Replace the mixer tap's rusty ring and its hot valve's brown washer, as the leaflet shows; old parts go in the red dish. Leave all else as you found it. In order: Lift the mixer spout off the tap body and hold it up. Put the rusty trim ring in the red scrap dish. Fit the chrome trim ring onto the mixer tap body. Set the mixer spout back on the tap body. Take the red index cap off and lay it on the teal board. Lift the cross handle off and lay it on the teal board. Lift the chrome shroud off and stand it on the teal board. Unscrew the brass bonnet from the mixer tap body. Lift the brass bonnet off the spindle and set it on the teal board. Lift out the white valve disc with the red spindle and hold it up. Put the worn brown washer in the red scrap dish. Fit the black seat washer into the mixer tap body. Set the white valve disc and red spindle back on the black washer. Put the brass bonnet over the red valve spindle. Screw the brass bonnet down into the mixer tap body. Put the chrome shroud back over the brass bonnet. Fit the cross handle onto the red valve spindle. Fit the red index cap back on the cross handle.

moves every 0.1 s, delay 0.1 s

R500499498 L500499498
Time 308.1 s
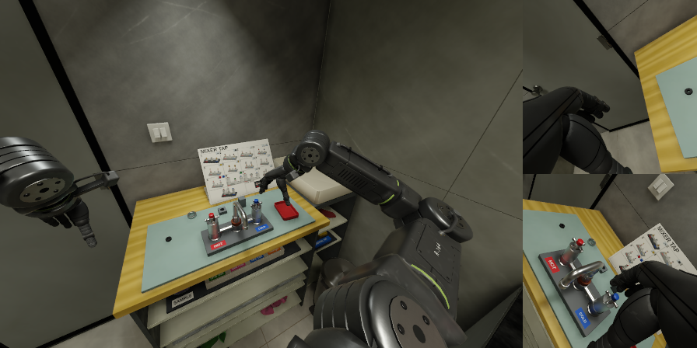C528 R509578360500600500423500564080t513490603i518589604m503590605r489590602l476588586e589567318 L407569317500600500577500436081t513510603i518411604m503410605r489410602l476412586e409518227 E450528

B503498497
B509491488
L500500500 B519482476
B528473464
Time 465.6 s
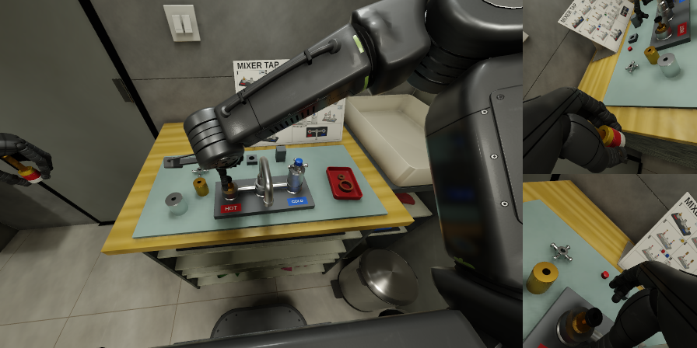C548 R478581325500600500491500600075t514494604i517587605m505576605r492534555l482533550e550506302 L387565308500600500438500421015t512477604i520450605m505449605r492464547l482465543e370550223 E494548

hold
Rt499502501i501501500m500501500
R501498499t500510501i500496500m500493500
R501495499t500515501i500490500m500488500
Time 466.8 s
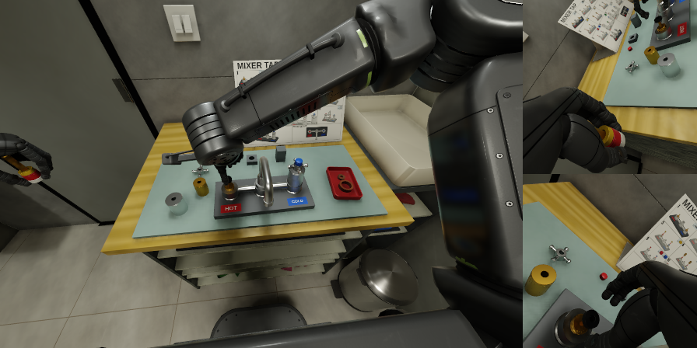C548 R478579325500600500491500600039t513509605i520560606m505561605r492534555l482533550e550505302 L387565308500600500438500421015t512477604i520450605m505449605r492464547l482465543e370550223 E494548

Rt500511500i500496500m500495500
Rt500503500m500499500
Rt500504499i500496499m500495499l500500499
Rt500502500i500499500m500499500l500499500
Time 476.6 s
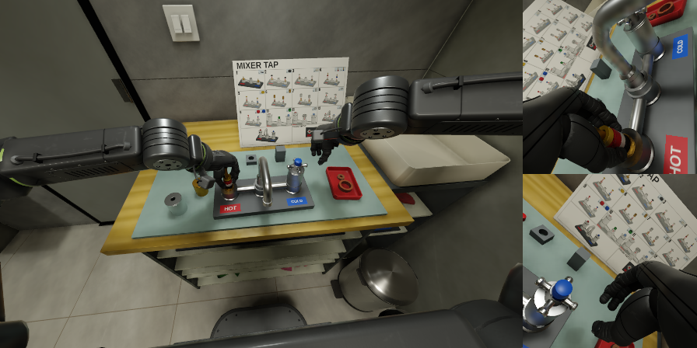C548 R536574333500600500491500600020t513523605i520556605m505556605r492534555l482533550e608519280 L478589325500600500438500421015t512477605i520450605m505449605r492464547l482465543e391545283 E494548

hold
Lt502489497i498506498m500504498
Lt502487497m500505498
Lt502486496i498507497
Lt501492498i500504498m500503499
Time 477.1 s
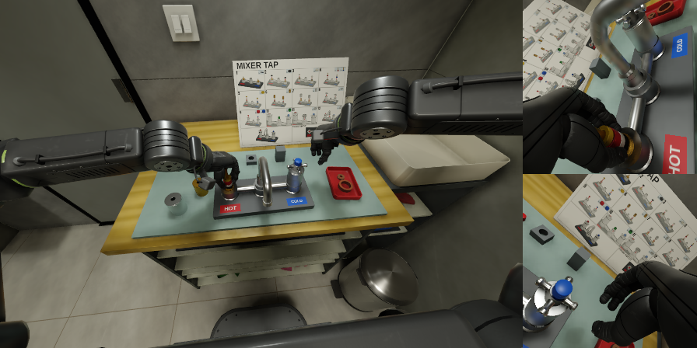C548 R536574333500600500491500600020t513523605i520556605m505556605r492534555l482533550e608519280 L478590325500600500438500421015t512477605i519450605m505449605r492464547l482465543e391545283 E494548

Lt500499500i500501500m500501500
Lt500501500i501499500m500499500
L500500499500499500500t500502500i500498500m500498500
L500498499t500502500i500498500m500497500
L500492498t500502500i500497500m500497500
L500483499t500505500i500492500m500492500r500500501l500501502
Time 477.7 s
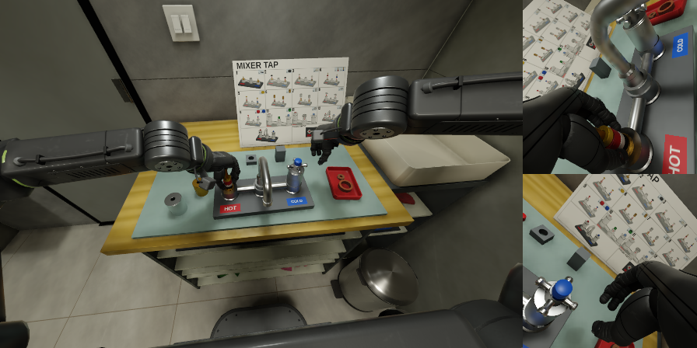C548 R536574333500600500491500600020t513523605i520556605m505556605r492534555l482533550e608519280 L478590325500600500439500421019t512480605i520448605m505447605r492464547l482465543e391545283 E494548

L499473499500499500500t501503500r500503503l500501503
L496469500500498500500t501501500m500495500r500502505l501502505
L489474501500495500500t501504500i500493501m500493501r500501503l500501503
L478485503500493500500t500507500i500491501m500491501r500500502
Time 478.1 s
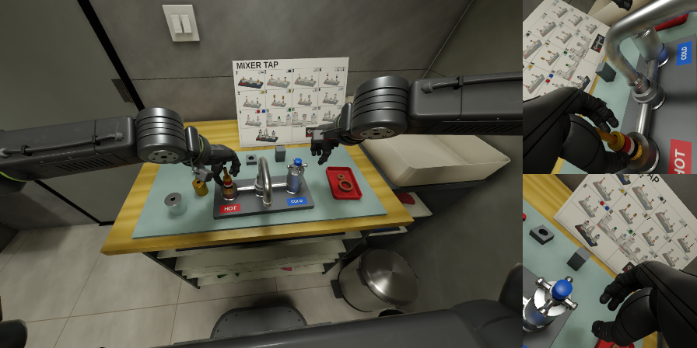C548 R536574333500600500491500600020t513523605i520556605m505556605r492534555l482533550e608519280 L477583325500600500439500420030t512483605i520441605m505440605r492466550l482466545e391542282 E494548

L465501506500490500500m500492500r500500502l500500501
L456514509500487500500
L451524510500486500500l500500501e478511472
L455527509500486500500r500500502l500500501e480513474
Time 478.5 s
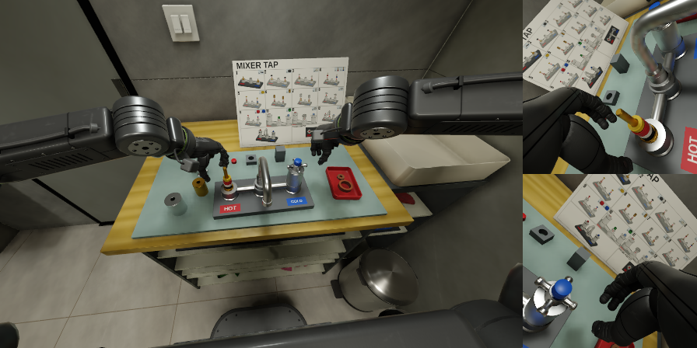C548 R536574333500600500491500600020t513523605i520556605m505556605r492534555l482533550e608519280 L468581327500600500447500415045t512489605i520432606m505432605r492466553l482467548e386542277 E494548

L465523506500489500500l500500501
L477517503500492501500r500500502
L488510501l501500501
hold
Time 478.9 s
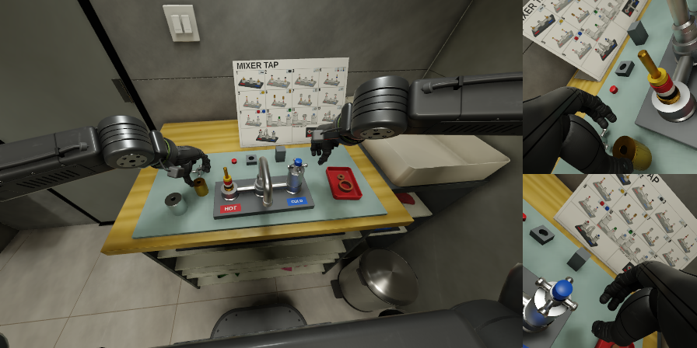C548 R537574333500600500491500600020t513523605i520556605m505556605r492534555l482533550e608519280 L456589329500600500459500409046t512490605i520432606m505431605r492466555l481467549e381546270 E494548

hold
hold
L501508498l500501501
L501516497501500499500
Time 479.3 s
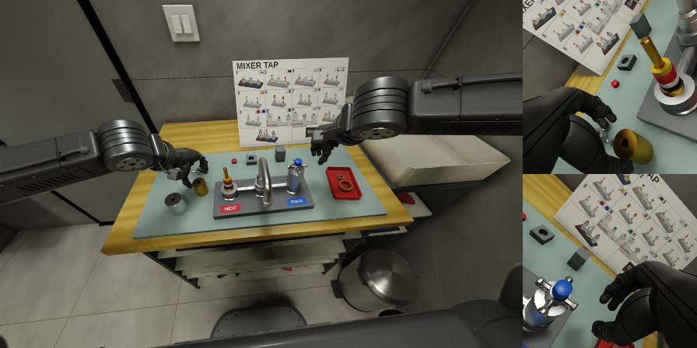C548 R536574333500600500491500600020t513523605i520556605m505556605r492534555l482533550e608519280 L455590330500600500461500408046t512490605i520432606m505431605r492466555l482467549e381547269 E494548

L501520497
L500517498
L501511498500500500500
hold
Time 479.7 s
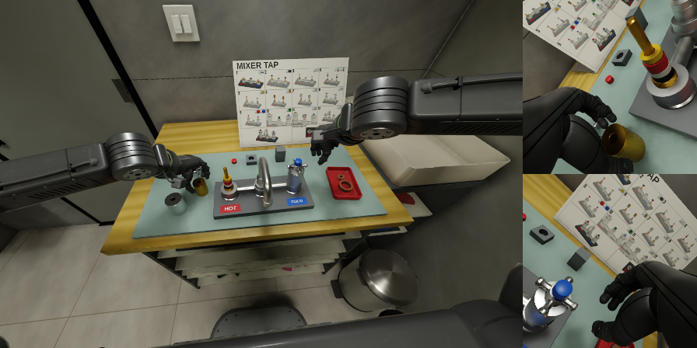C548 R536574333500600500491500600020t513523605i520556605m505556605r492534555l482533550e608519280 L455596329500600500461501408046t512490605i520432606m505431605r492466556l482468550e380549269 E494548

hold
L500500499t500497500i500503500m500503500
Lt500495500i500505500m500505500
hold
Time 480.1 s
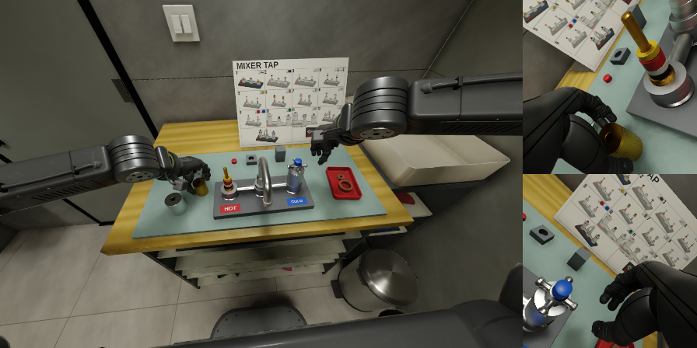C548 R536574333500600500491500600020t513523605i520556605m505556605r492534555l482533550e608519280 L455597329500600500461500408044t512489605i520433606m505432605r492466556l482468550e380550269 E494548

Lt500495500i500506500m500505500
Lt500496500i500507500m500505500
Lt500496500i500507500m500505500
Lt500496500i500507500m500505500
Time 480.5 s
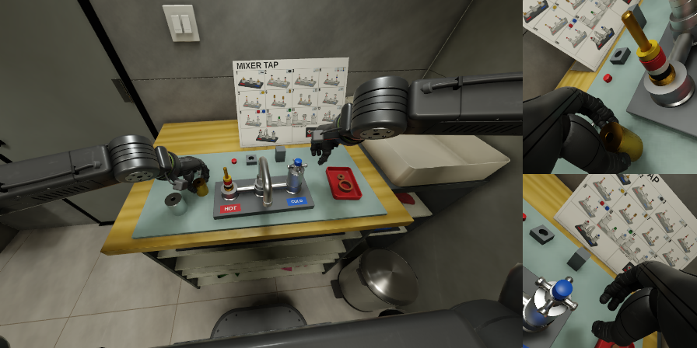C548 R536574333500600500491500600020t513523605i520556605m505556605r492534555l482533550e608519280 L455597329500600500461500408032t513484605i520440606m505439605r492466556l482468550e380550269 E494548

Lt500500499i500501499m500505500
Lt500495499i500504499m500501500
Lt501488498i499506498m500503499r500500498l500499498
Lt502482497i499509498m500505498l501500498
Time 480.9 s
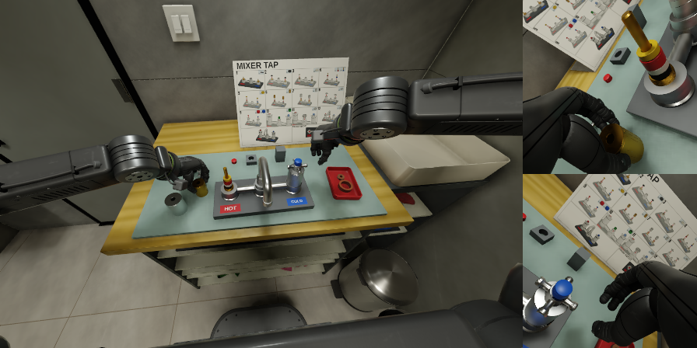C548 R536574333500600500491500600020t513523605i520556605m505556605r492534555l482533550e608519280 L455597329500600500461500408030t512484604i520442606m505441606r492466556l482468550e380550269 E494548

Lr500500497
L500498499t502483496i499510497m500507497l501500498
L501491499500499500500r500500498
L503481499500497500500r500500498l500500498
L509465497500493500500
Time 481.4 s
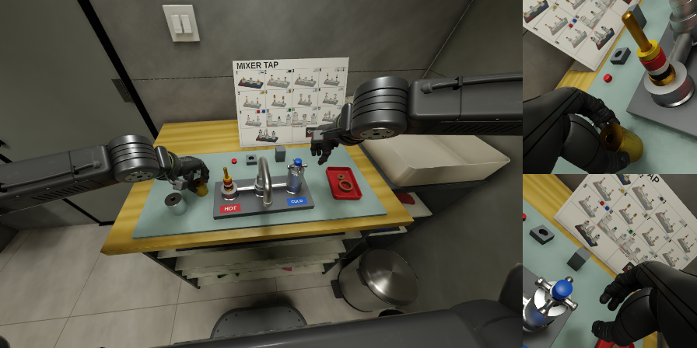C548 R536574333500600500491500600020t513523605i520556605m505556605r492534555l482533550e608519280 L455597329500600500461500408028t513483605i521443605m505441605r492467552l483467547e380550269 E494548

L515451496500489500500i498509498r500500498l500500498e512473515
L522441494500486500500e519457519
L527437493500485500500r500500498l500499498e526442519
L531436492500484500500e532431515
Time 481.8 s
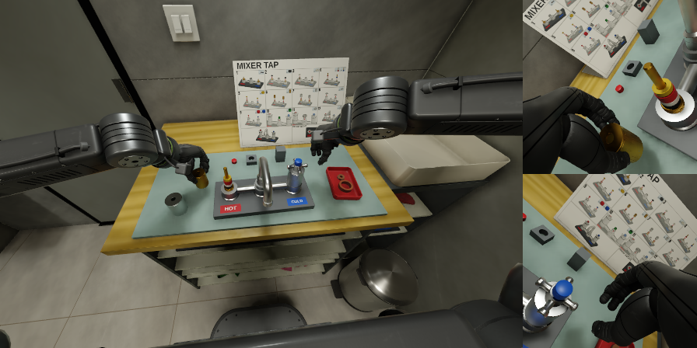C548 R537574333500600500491500600020t513523605i520556605m505556605r492534555l482533550e608519280 L459584328500600500471500404028t513482605i520443606m505441605r492467550l482467545e383542272 E494548

L533438492500484500500e538425509
L534446492500485500500m500507498r500499499l500499499e541428504
L533457492500486500500e542436500
L527478493500489500500e537452499
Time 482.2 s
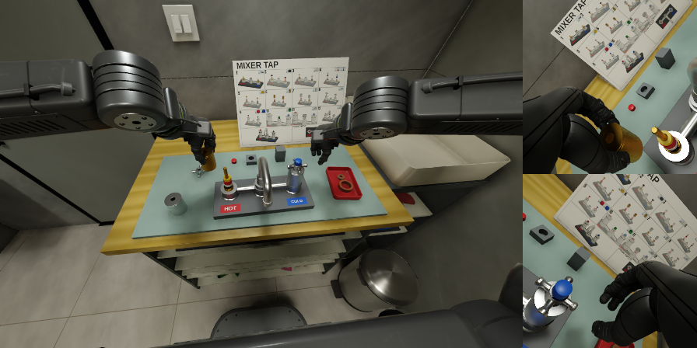C548 R536574333500600500491500600020t513523605i520556605m505556605r492534555l482533550e608519280 L469564326500600500488500401028t513482605i520442606m505441605r492467549l482466544e394520276 E494548

L520500494501491500500e531466500
L512522496501493500500r500499499l500499499e524477501
L506535498e521483502
L502537498500498500500e515492504
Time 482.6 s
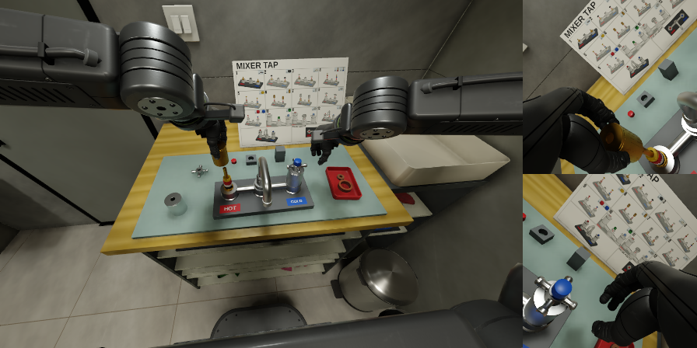C548 R536575333500600500491500600020t513523605i520556605m505556605r492534555l482533550e608519280 L477561325500600500499500400028t513482605i520442606m505441605r492466548l482465543e404506276 E494548

L500531499500499500500e509499506
L499520498r499499499
hold
hold
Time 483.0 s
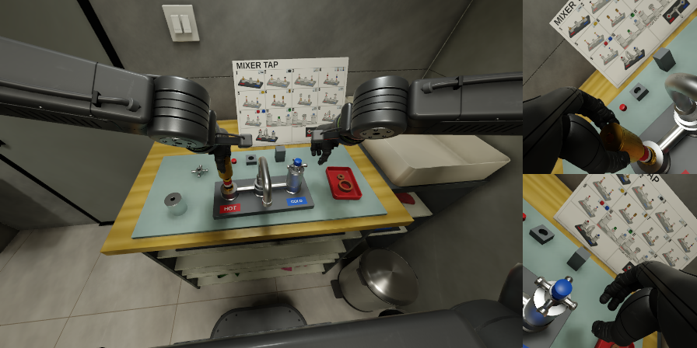C548 R536574333500600500491500600020t513523605i520556605m505556605r492534555l482533550e608519280 L477572325500600500501500400028t513482605i520442606m505441605r492465547l482465543e408504278 E494548

hold
hold
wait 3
L500501499
L500503499
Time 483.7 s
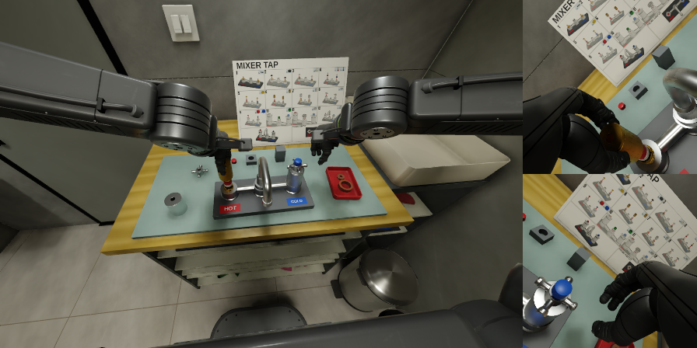C548 R536574333500600500491500600020t513523605i520556605m505556605r492534555l482533550e608519280 L477573324500600500501500400028t513482605i520442606m505441605r491464547l482464543e409505278 E494548

L500506499
L499506499
L499507499
L499506499
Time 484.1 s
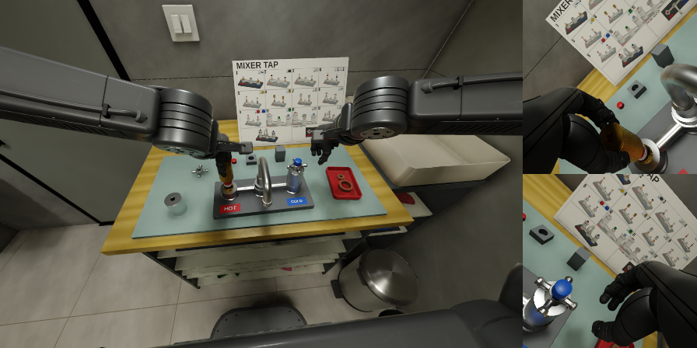C548 R536574333500600500491500600020t513523605i520556605m505556605r492534555l482533550e608519280 L477575324500600500501500400028t513482605i520442606m505441605r491464547l482464543e409505279 E494548

L500506499
L500506499
L500506499
L499506499
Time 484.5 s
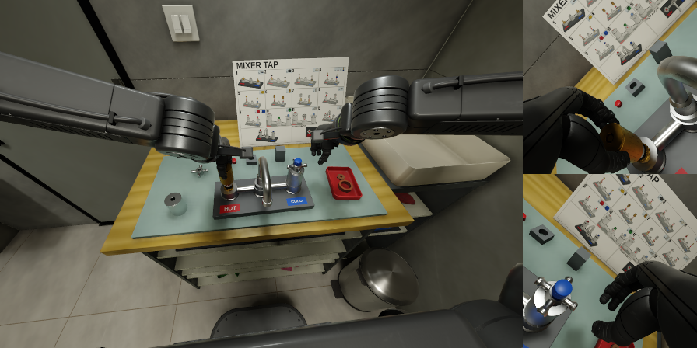C548 R536574333500600500491500600020t513523605i520556605m505556605r492534555l482533550e608519280 L477577325500600500501500400028t513482605i520442606m505441605r491464547l482464543e409506280 E494548

L499506499
L499506498
L500506498
L500506499
